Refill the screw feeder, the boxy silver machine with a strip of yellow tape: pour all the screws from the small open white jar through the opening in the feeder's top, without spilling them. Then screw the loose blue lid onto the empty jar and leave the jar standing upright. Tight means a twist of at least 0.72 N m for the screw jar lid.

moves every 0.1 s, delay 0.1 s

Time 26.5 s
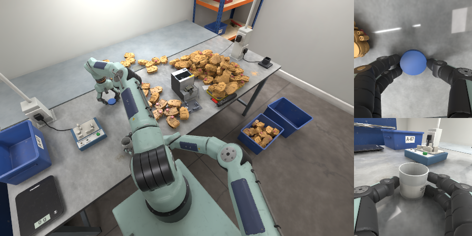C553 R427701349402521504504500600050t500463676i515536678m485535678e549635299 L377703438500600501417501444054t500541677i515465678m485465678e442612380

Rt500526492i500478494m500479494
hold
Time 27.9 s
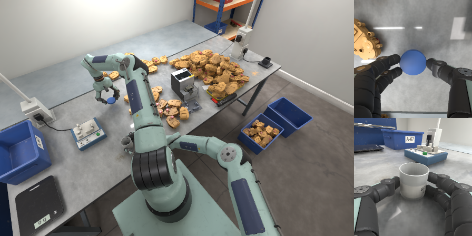C553 R427701349402521504504500600049t500464676i515536678m485535678e549635299 L383691427501600502431502428052t500539677i515465678m485465678e457593382

L521484460499473499500
L522485457499471500500e534471495
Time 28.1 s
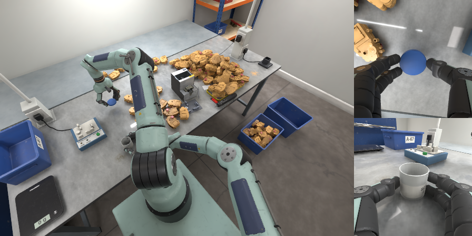C553 R427701349402521504504500600049t500464676i515536678m485535678e549635299 L387687419501600502445502416052t500539677i515465678m485465678e464586381

L524487455499469500500e534474494
L524490455499467500500
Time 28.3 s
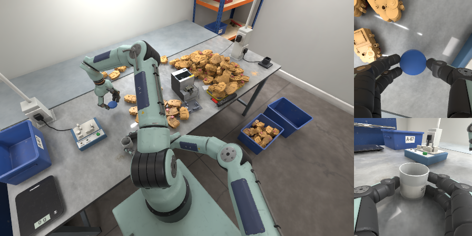C553 R427701349402521504504500600049t500464676i515536678m485535678e549635299 L392684410500600502465502406052t500539677i515465678m485465678e471580379

L524493454499466499500
L525497453498466499500
